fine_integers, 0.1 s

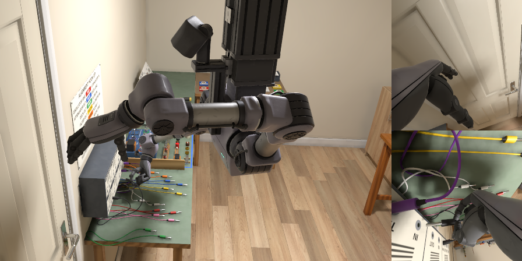R 380 -476 928, 78 61 -15, -38 27 -88, 0, tips 13 37 109, 21 51 110, 5 45 63, -12 43 56, -28 40 51. L 503 367 1621, 13 -18 -98, -98 15 -16, 96, tips 15 12 123, 26 -105 124, 5 -106 125, -16 -106 122, -40 -102 103. Base. Camera 482 1174 2103, -22 -86 -47, -97 23 4
37976,-47632,92755,-13424,10955,-3263,0,1304,3696,10858,2121,5121,11002,500,4476,6281,-1178,4286,5554,-2773,4009,5090,50271,36695,162050,20089,-23724,3468,9600,1502,1197,12309,2592,-10541,12444,500,-10618,12530,-1612,-10637,12167,-3972,-10202,10318,0,0,0

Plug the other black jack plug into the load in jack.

38879,-47724,92660,-13332,11023,-3339,28,1584,4340,10606,2016,4563,10657,500,4478,6272,-1156,4203,5617,-2752,4017,5083,50279,36708,162060,20089,-23725,3466,9600,1500,1194,12310,2591,-10540,12445,500,-10616,12531,-1612,-10637,12167,-3972,-10201,10319,8,0,1
